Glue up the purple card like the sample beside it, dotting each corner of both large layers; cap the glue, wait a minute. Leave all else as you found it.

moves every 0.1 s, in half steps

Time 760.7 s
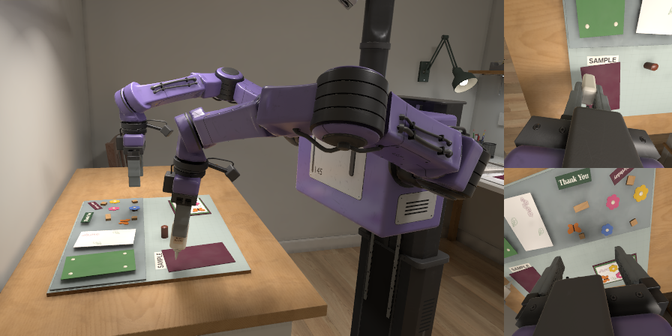C514 R422577501500600500480500598093e480511561 L464583434485599505494495600023e531511374

L500528498
hold
hold
hold
L498488504e500500500
L495478510e496498506
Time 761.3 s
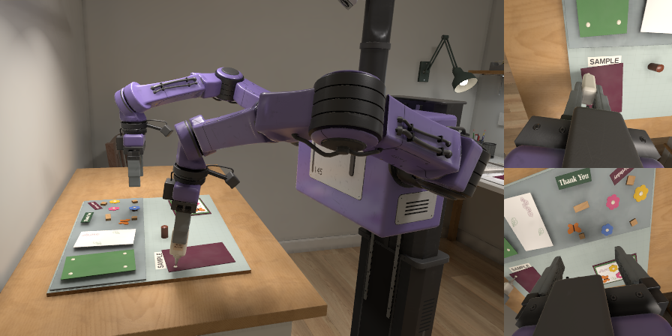C514 R422577501500600500480500598093e480511561 L464587434485599505494494600023e530512374

L487478535e484500525
L479486560
L470496581
L469502585
L475512562
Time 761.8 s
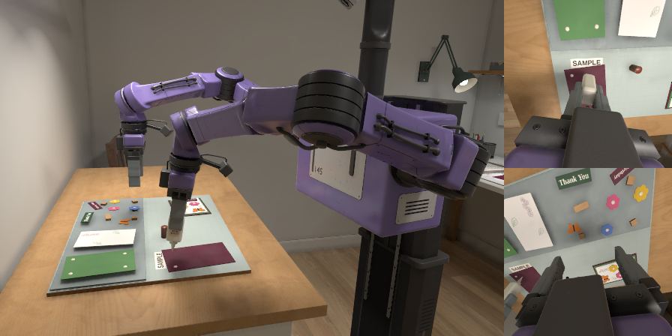C514 R422577501500600500480500598093e480511561 L460584443485599504494495600023e525512384

L487522537
L495520512
L500512502e496514498
Le500506496
L502498500
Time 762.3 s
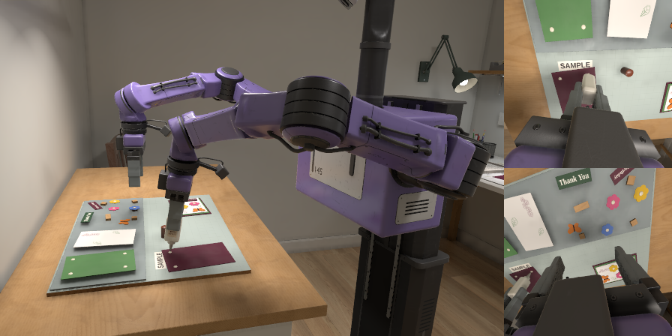C514 R422577501500600500480500598093e480511561 L458587450485599505494494600023e522514388

L504488502
L512478503
L535476513
L564484523e515472489
L591494535e519468486
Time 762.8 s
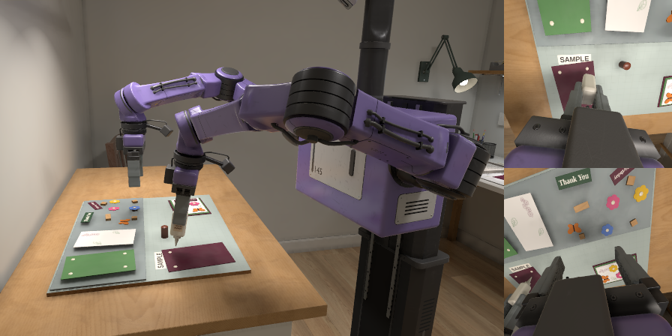C514 R422577501500600500480500598093e480511561 L463584452484599504494495600023e524510387

L604498540e519468488
L604500540e518466497
L595504534
L568514525
L539524515
